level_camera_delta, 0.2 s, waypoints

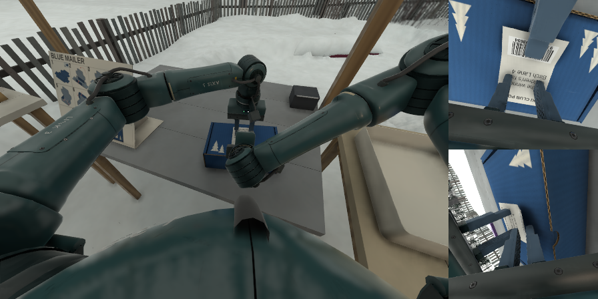R 60 358 333, 9 57 82, -6 82 -57, 11. L 68 362 397, 1 100 1, -99 1 12, 35. Base. Head 7 49. Camera 453, 0 75 66, 100 0 0

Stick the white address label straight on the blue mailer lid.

R500500495499499500501 L499504501500500500499 B500500500 E500500
